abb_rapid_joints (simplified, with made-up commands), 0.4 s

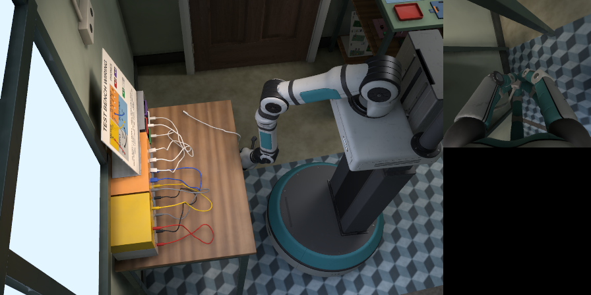R joints 20 115 72 9 -46 -139, 468 -178 526, 54 -31 -79, -21 85 -48, 11, tips 0 -12 147, 15 -5 147, 9 14 147, -6 9 148, -17 -6 146. Torso joints 848. Base. Camera 626 781 2360, -5 -49 -87, -99 11 0
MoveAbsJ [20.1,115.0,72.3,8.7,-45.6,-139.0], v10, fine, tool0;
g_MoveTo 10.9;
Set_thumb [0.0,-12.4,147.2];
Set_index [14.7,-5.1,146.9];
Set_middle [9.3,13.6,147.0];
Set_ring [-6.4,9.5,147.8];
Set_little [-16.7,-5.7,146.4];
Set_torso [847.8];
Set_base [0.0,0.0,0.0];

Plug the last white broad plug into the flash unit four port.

g_MoveTo 0.0;
Set_thumb [0.0,-2.8,141.5];
Set_index [-0.3,-0.1,138.9];
Set_middle [0.2,1.0,139.1];
Set_ring [0.5,-1.3,138.6];
Set_little [-2.8,-0.6,139.5];
Set_base [0.1,0.0,0.0];
